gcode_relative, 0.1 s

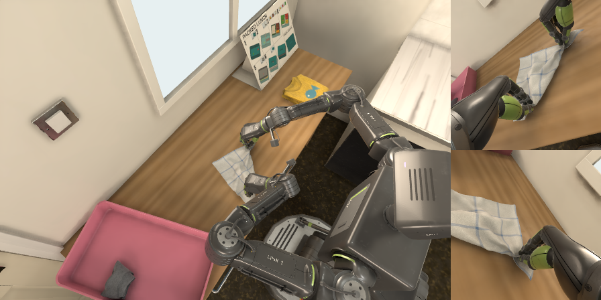R 538 -122 27, 2 1 -100, 84 55 2, 0, tips 15 40 125, 22 49 125, 6 49 126, -13 47 122, -28 49 109. L 402 32 30, 1 -1 -100, -99 -14 -1, 0, tips 16 -39 125, 21 -52 126, 7 -49 126, -13 -47 121, -28 -49 109. Base. Camera 275 387 980, 30 -39 -87, -80 -60 -1

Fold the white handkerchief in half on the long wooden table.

T1 G91 G1 X-0.4 Y-0.9 Z0.1 A0.0 B0.0 C0.0 S0.5
T2 G91 G1 X-0.5 Y-0.8 Z-0.5 A0.0 B0.0 C0.0 S0.6
